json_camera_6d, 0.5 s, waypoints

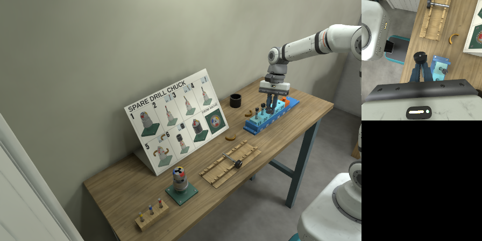R 380 -42 1073, -5 96 29, -84 -20 50, 9. Base. Camera 1690, -9 -78 -61
{"arm": {"position": [0.380, -0.042, 1.073], "rotation": [-0.535, 0.218, -0.816, -0.843, -0.200, 0.499], "gripper": 0.009}, "base": [0.000, 0.000, 0.000]}

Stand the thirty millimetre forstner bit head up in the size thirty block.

{"arm": {"position": [0.424, -0.097, 1.112], "rotation": [-0.716, -0.375, -0.588, -0.356, -0.528, 0.771], "gripper": 0.000}, "base": [0.000, 0.000, 0.000]}
